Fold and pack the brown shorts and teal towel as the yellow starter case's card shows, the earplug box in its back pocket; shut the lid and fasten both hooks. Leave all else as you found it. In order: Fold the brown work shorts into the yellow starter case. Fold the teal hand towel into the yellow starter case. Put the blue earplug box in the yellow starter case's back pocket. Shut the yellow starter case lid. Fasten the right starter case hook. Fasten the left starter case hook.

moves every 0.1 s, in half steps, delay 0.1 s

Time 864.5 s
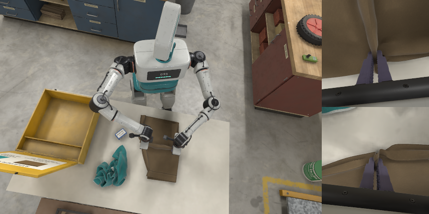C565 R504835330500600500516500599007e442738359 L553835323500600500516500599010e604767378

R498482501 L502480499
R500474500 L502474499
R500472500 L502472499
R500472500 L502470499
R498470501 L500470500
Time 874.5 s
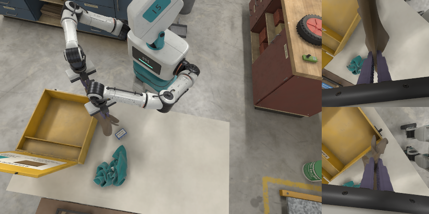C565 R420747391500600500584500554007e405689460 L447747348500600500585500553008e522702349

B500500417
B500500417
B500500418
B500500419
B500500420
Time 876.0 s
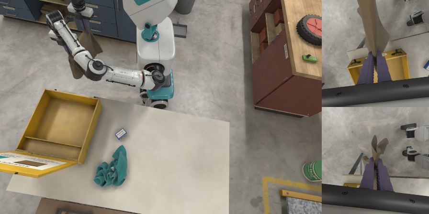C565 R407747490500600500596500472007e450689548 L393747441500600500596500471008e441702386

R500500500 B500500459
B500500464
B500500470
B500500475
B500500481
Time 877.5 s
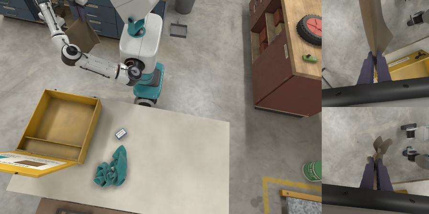C565 R392747512500600500589500455007e450689562 L369747467500600500589500455008e410702405

B561500501
B559500501
B553500500
B545500500
B535500500
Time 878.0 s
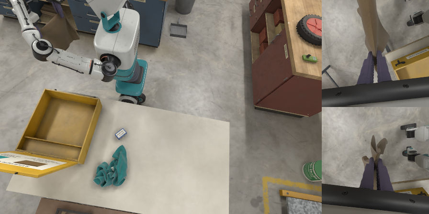C565 R359748517500600500589500455007e417689567 L337748471500600500589500455008e377702410

B524500500
B511500500
B502500503
B499500510
B499500520
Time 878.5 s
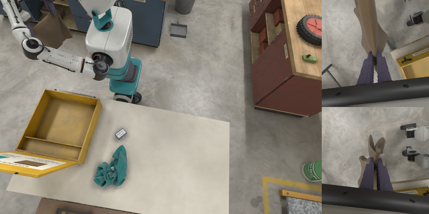C565 R351748517500600500590500456007e405689568 L328747472500600500590500456008e366702411

B500500529
R499500498 L498500497 B501500537
B501500545
B500500552
R499500498502498499500 L498500496 B500500559
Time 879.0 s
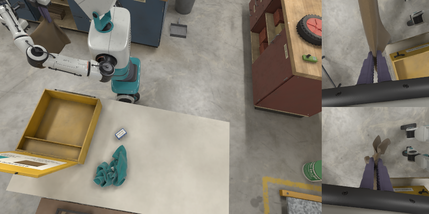C565 R344748501500600500595500469007e393689561 L329748453500600500595500468008e373702400

B500500565
L501498497500498500500 B500500569
B500500573
L502498499 B500500576
R502498500 B500500578
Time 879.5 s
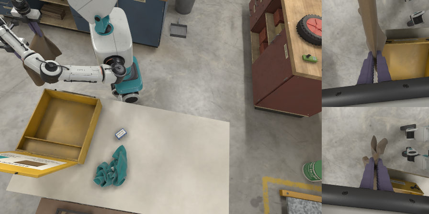C565 R338748470500600501600500496007e370689540 L336747419500600500600500495008e392702380

B500500579
B500500579
B500500577
B500500575
B500500571
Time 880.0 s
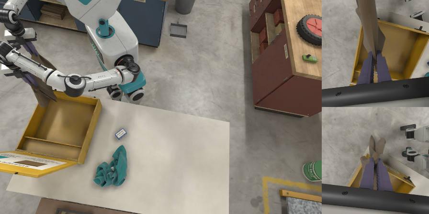C565 R342748433500600501597500526007e351689510 L355748384500600500597500525008e420702364

B500500567
B500500561
B500500555
B500500548
B500500541
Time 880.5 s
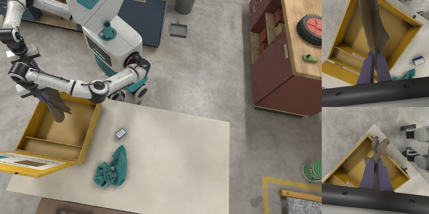C565 R353748406500600501588500548007e343689482 L377748362500600500588500548008e447702357

R498500504 B500500532
L497498501 B500500523
B500500514
R496498503 L499498502 B500500506
R499498502
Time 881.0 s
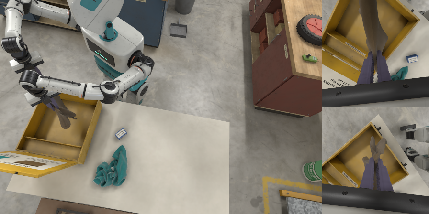C565 R358748397500600501583500556007e341689469 L386747354500600500583500556008e458702357

hold
hold
hold
hold
hold
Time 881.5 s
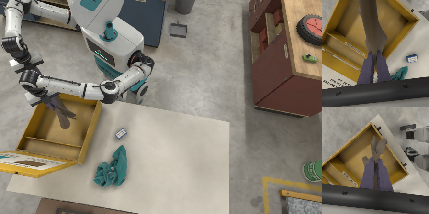C565 R358748397500600501583500556007e341689469 L386747355500600500583500556008e458702357

hold
hold
hold
hold
E514500
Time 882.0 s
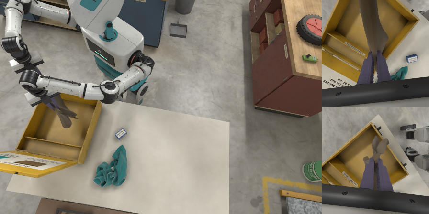C565 R358748397500600501583500556007e341689469 L386747355500600500583500556008e458702357

E539500
E565500
E574500
E561500
hold
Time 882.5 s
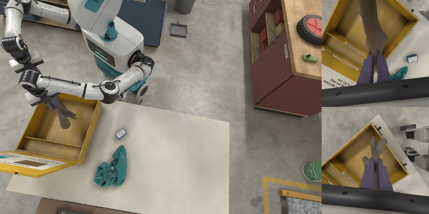C565 R358748397500600501583500556007e341689469 L386747355500600500583500556008e458702357

hold
hold
hold
hold
hold
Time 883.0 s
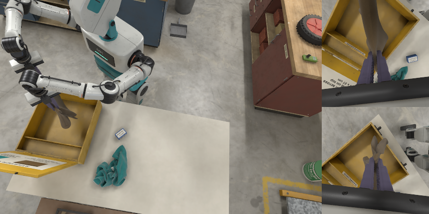C565 R358748397500600501583500556007e341689469 L386747355500600500583500556008e458702357

hold
hold
hold
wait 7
R500500500
R499500499499498501500 L503500500499498501500
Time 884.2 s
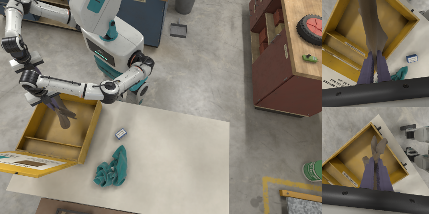C565 R358748397500600501583500556007e341689469 L386747355500600500583500556008e458702357

R497500494497496503500 L504500499497494503500
R495500488497492503500 L506500497497492503500
R494502484496488504500 L509502498496490504500
R491504481494488505500 L512504495494488505500
R491504478493486507500 L512504495494486505500
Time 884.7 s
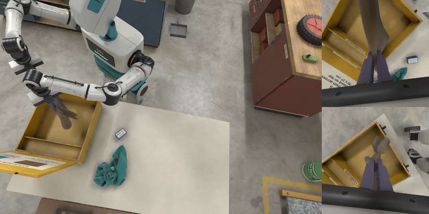C565 R357748394497600497578504562007e341689468 L388748354497600496579504561008e461702355

R492502477493484507500 L512504495494484505500
R492504477494484505500 L512504495494484505500
R490506477493486507500 L510506493493486507500
R491506476493486507500 L510506493493486507500
R491506476493486507500 L509506495494486505500
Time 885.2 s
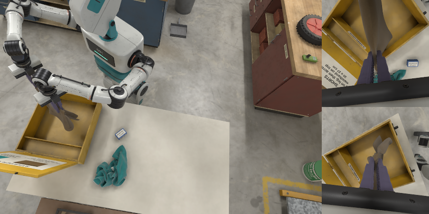C565 R354750387492599490569513572007e341690467 L391750352492599489569513571008e468702351

R491508473493486507500 L509508495494486505500
R491508473493484507500 L507508493494484505500
R493508474493484507500 L509508492495484507500
R494508473493486507500 L509508495494486508500
R494508473493486507500 L507508493493486507500
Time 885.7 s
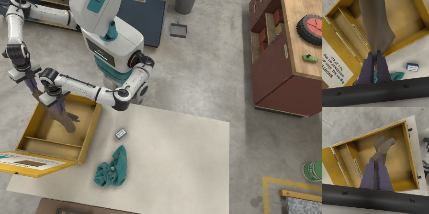C565 R352752380488598482556522580007e341692464 L393752351488598482557521580008e473703349

R494508470491486505500 L506508492493486504500e510494499
R494508470491486505500 L506508492493486504500e508492500
R496508469491486505500 L506508492491484505500
R497510467490486504500 L507508493490484504500
R496510466490486504500 L506510492491486502500
